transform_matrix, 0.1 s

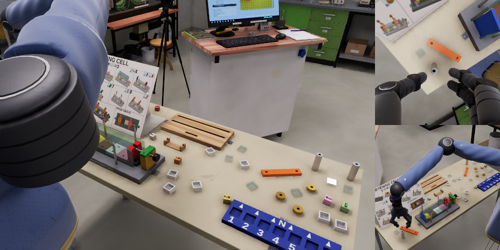R 696 376 146, -4 -3 -100, -79 -61 5, 46, tips 0 -35 176, 15 34 178, -15 34 178. Base. Camera -159 -498 727, 81 24 -53, 29 -96 2
matrix: 0.611 -0.791 -0.037 0.696 -0.791 -0.610 -0.033 0.376 0.003 0.049 -0.999 0.146; gripper: 0.046; thumb: 0.000 -0.035 0.176; index: 0.015 0.034 0.178; middle: -0.015 0.034 0.178
base: 0.000 0.000 0.000

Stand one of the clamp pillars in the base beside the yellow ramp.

matrix: 0.632 -0.775 -0.023 0.700 -0.775 -0.631 -0.025 0.389 0.005 0.033 -0.999 0.132; gripper: 0.047; thumb: 0.000 -0.035 0.177
base: 0.000 0.000 0.001
